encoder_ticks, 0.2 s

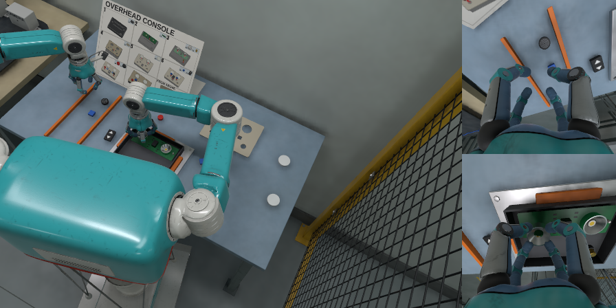R joints 85 20 -77 96 84 -86 -113, 378 18 49, 0 1 -100, -90 -43 0, 32, tips 0 -23 123, 22 0 122, 0 22 123, -23 0 122. L joints 86 61 -80 97 -83 83 -33, 484 255 108, -1 1 -100, 6 -100 -1, 40, tips 0 27 123, 26 0 123, 0 -27 123, -26 0 123. Torso joints 442. Base. Camera -267 -319 1166, 50 1 -86, 21 -97 12
3015,2277,1175,3138,3008,1073,758,32,0,-23,123,22,0,122,0,22,123,-23,0,122,3025,2739,1136,3157,1103,2998,1675,40,0,27,123,26,0,123,0,-27,123,-26,0,123,442,0,0,2048

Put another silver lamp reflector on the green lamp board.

3013,2278,1173,3136,3008,1072,756,17,0,-12,118,9,-2,116,0,6,116,-10,-2,117,3025,2739,1136,3156,1103,2998,1675,40,0,27,123,26,0,123,0,-27,123,-26,0,123,442,0,0,2048
